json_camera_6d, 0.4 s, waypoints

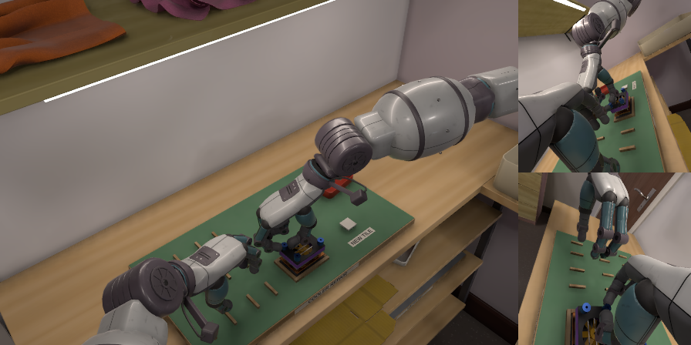R 51 154 973, 4 77 63, -98 14 -12, 0, tips 24 43 132, 27 73 135, 9 55 82. L -40 204 868, 21 54 81, -47 78 -40, 62, tips 21 -17 153, 33 -99 154, 9 -99 154. Base. Camera 799, -3 -78 -63
{"right": {"position": [0.051, 0.154, 0.973], "rotation": [0.182, 0.619, -0.764, -0.983, 0.143, -0.118], "gripper": 0.000, "thumb": [0.024, 0.043, 0.132], "index": [0.027, 0.073, 0.135], "middle": [0.009, 0.055, 0.082]}, "left": {"position": [-0.040, 0.204, 0.868], "rotation": [0.858, 0.300, -0.417, -0.471, 0.784, -0.403], "gripper": 0.062, "thumb": [0.021, -0.017, 0.153], "index": [0.033, -0.099, 0.154], "middle": [0.009, -0.099, 0.154]}, "base": [0.000, 0.000, 0.000]}

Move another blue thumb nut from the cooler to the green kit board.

{"right": {"position": [0.049, 0.153, 0.973], "rotation": [0.660, 0.457, -0.597, -0.751, 0.433, -0.499], "gripper": 0.000, "thumb": [0.025, 0.046, 0.132], "index": [0.028, 0.069, 0.134], "middle": [0.009, 0.056, 0.080]}, "left": {"position": [-0.041, 0.204, 0.867], "rotation": [0.858, 0.300, -0.418, -0.471, 0.785, -0.403], "gripper": 0.062, "thumb": [0.022, -0.017, 0.153], "index": [0.034, -0.099, 0.154], "middle": [0.009, -0.099, 0.154]}, "base": [0.000, 0.000, 0.000]}
